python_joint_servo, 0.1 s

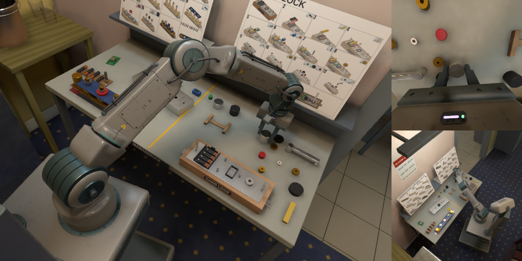R joints 21 57 -39 69 36 66 -47, 544 -422 35, 0 0 -100, 24 97 0, 39. Torso joints 487. Base. Camera -171 -319 745, 65 15 -75, 34 -94 11
arm.servo_j([0.365, 0.989, -0.688, 1.198, 0.622, 1.161, -0.829])
arm.gripper.move(0.039)
torso.move(0.487)
base.move(0.000, 0.000, 0.000)

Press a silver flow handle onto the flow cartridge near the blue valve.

arm.servo_j([0.347, 0.946, -0.727, 1.179, 0.613, 1.230, -0.819])
arm.gripper.move(0.029)
